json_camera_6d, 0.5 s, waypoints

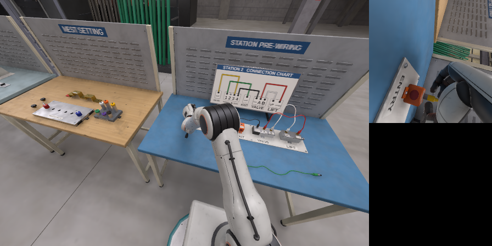R 100 -80 1066, 65 -14 75, -67 -58 47, 14, tips 24 41 154, 24 92 156, 9 61 101, -14 57 88, -31 56 79. Base. Camera 779, 0 -69 -72
{"arm": {"position": [0.100, -0.080, 1.066], "rotation": [-0.367, 0.801, 0.474, -0.666, -0.581, 0.467], "gripper": 0.014, "thumb": [0.024, 0.041, 0.154], "index": [0.024, 0.092, 0.156], "middle": [0.009, 0.061, 0.101], "ring": [-0.014, 0.057, 0.088], "little": [-0.031, 0.056, 0.079]}, "base": [0.000, 0.000, 0.000]}

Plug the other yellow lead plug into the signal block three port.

{"arm": {"position": [0.083, -0.078, 1.045], "rotation": [-0.362, 0.802, 0.474, -0.666, -0.579, 0.471], "gripper": 0.014, "thumb": [0.024, 0.041, 0.154], "index": [0.024, 0.092, 0.156], "middle": [0.009, 0.062, 0.105], "ring": [-0.014, 0.058, 0.093], "little": [-0.029, 0.055, 0.085]}, "base": [0.000, 0.000, 0.000]}
